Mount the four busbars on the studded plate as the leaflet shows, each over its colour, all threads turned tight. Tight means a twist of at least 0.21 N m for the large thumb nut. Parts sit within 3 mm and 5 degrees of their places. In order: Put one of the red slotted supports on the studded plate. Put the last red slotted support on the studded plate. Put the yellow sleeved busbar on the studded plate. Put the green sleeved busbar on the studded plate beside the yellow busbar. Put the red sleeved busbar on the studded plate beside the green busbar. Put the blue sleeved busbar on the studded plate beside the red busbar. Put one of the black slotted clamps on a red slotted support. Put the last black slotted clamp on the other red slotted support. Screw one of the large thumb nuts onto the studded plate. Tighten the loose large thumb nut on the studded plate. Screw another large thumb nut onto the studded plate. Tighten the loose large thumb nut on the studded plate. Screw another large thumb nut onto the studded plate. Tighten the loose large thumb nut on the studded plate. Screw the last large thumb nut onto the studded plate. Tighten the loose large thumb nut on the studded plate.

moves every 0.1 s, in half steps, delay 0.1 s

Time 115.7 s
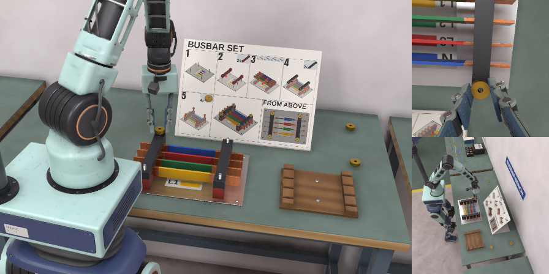C534 R472696552500600501400500507028e469556499

R500502503500614500500
R502502501500616500500
R503502502500616500500
R503502502500614500500
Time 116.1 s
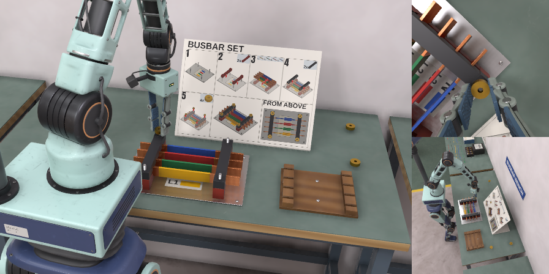C534 R472696552500600501441499581028e461554502

R503502502500614500500e472500512
R503502502500616500500
R503502502500616500500
R504502501498616499500
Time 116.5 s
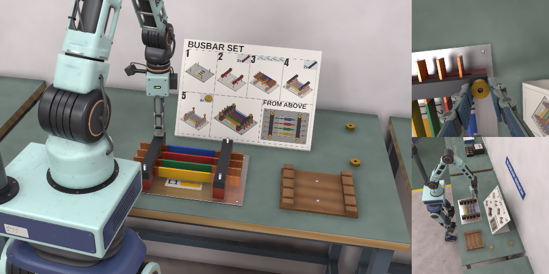C534 R472696552500600501522499598028e454554505

R506502502500616497500
R506502502498618499500
R506502502498614499500
R507502500500614497500e471506514
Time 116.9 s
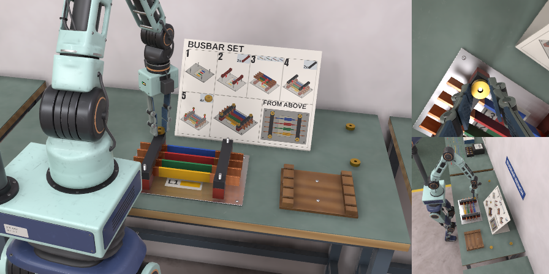C534 R472696552500600500589500546028e446555508

R507502500500610497500
R507502500501590498500
R507502500500566497512
R507502500498536499500
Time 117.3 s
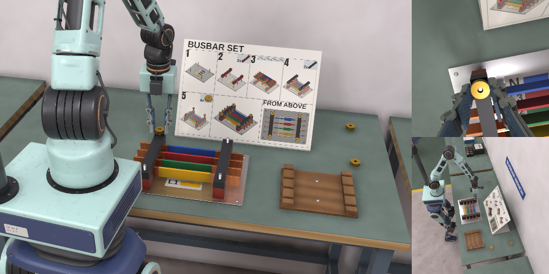C534 R472696552500600500598500480029e441556510

R507502500498512499500
R501502498
hold
hold
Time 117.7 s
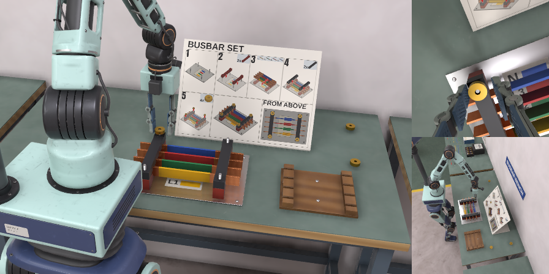C534 R473696552501600499597499474040e440556510

hold
R498500499500452500500
R498500499500404500500
R500500500502384501500
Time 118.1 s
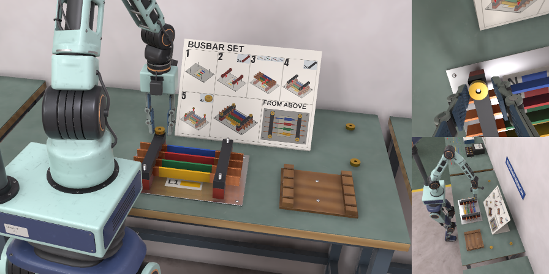C534 R472696552501600499600499508040e443556509

R500500500502384501500
R500498500500386500500
R499498502500384500500
R499500502500386500500
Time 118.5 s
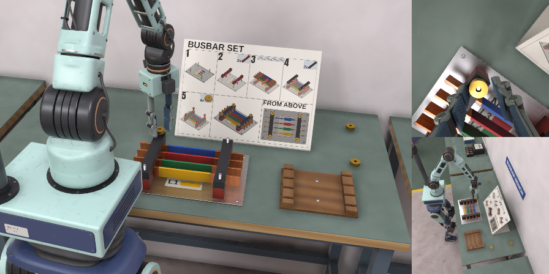C534 R472696552501600500558499582040e450554506

R498500499500384500500
R498500499500386500500
R500500500500388500500e542502485
R500500500499386502500
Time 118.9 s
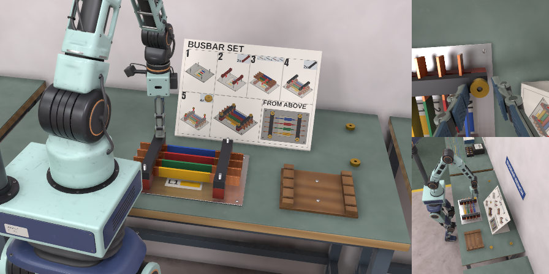C534 R472696552501600501476499597040e458554503

R500500500499384502500
R499500502502384501500
R497500500502386501500
R498500499500386500500
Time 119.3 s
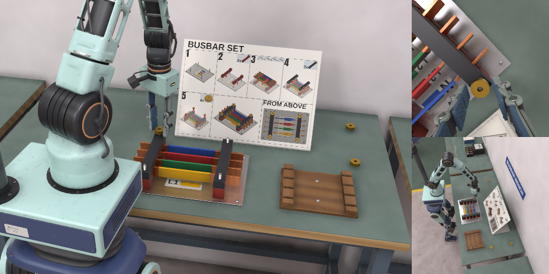C534 R472696552499600501410499543040e466555500

R500500500500386500500
R500500500500386500500
R500500500502388501500
R500500500502388501500
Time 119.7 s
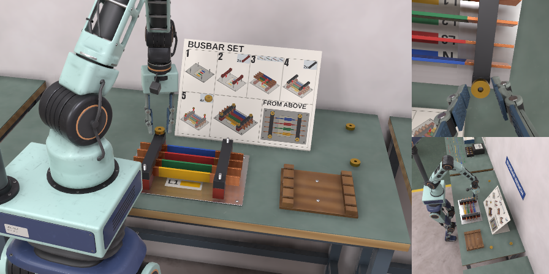C534 R472696552499600500408499460040e474557498

R500500500500386500500
R500500500501384498500e544518487
R499500502503386500500
R500500500502384501500
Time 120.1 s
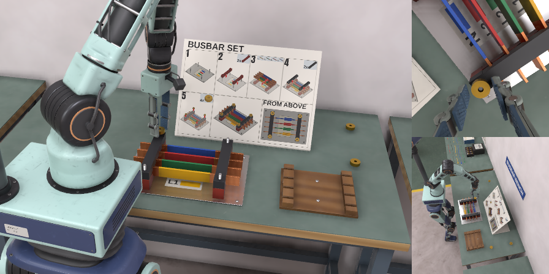C534 R472696552500600500471500404040e483561495

R500500500500386500500
R500500500500386500500
R500500500502384501500
R500500500502386501500
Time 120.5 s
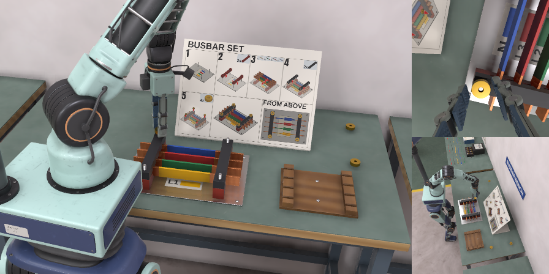C534 R472696552500600499554499416040e492566492

R498500499501386498500
R498500499501386498500
R500500500502390501500e541534487
R502500501502410501500
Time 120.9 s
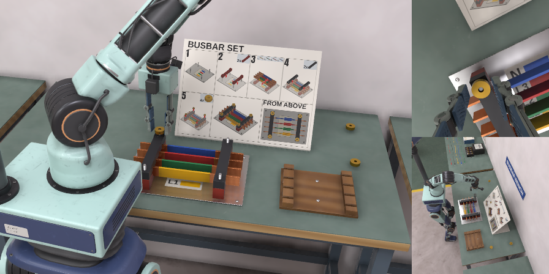C534 R472696552501600499599499485040e500572490

R500500500500434500476
R498500499500464500500
hold
hold
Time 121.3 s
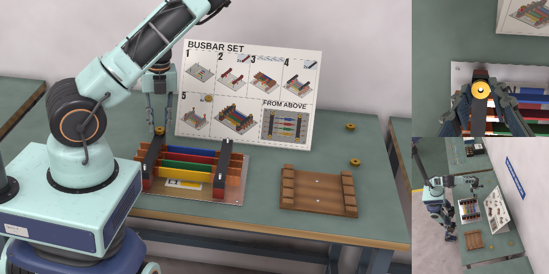C534 R472695552501600500599499517028e503574489

hold
hold
hold
hold
R500502500500548500500
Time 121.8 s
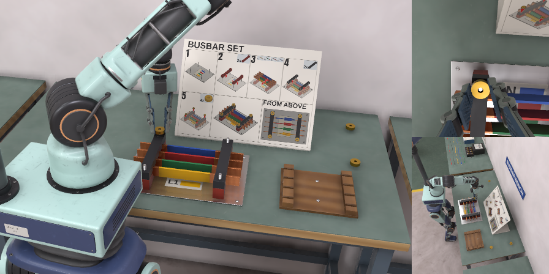C534 R472695552501600500599499516027e502574489

R500502500498596499500e471476509
R500502500497614500500
R498502499497616500500
R498502499498616499500
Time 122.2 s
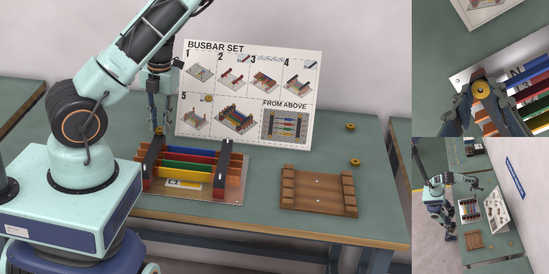C534 R472695552500600499581499441027e495568491

R498502499498614499500
R498502499497614500500
R497502500497614500500e465480515
R497502500497616500500
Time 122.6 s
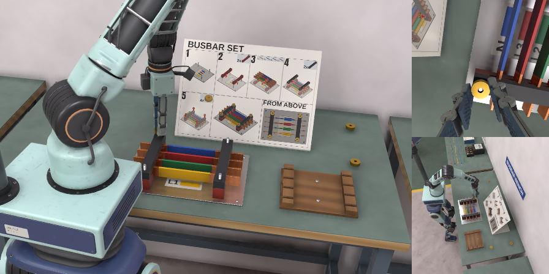C534 R473695552499600499509499400027e487563493

R497502500498616499500
R499502502497614500500
R499502502497616500500
R498504503497616500500
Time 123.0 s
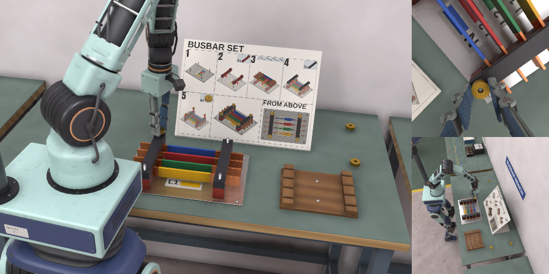C534 R472695552499600500431499428027e478558496

R498504503498616499500
R499504504500612500500e469492513
R500504503500614500500
R502504504500616500500
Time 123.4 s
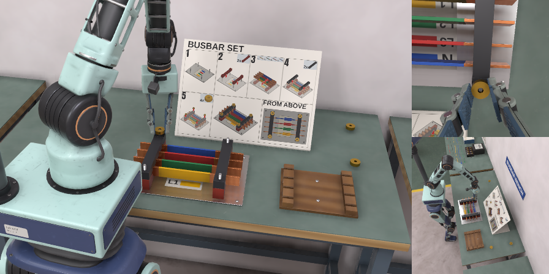C534 R472695552500600501400500507027e469556499

R502504504500614500500
R502504504500616500500
R503504502500616500500
R505504503500614500500
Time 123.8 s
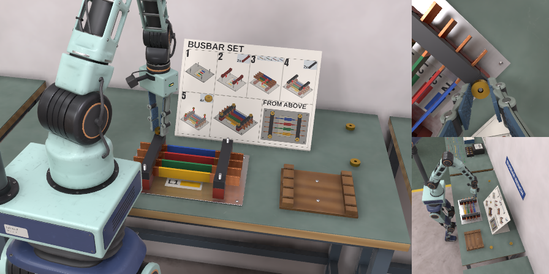C534 R472695552500600501440499580027e461554502

R505504503500616500500
R506504502500614500500
R506504502500614500500e471502514
R506504502498614499500
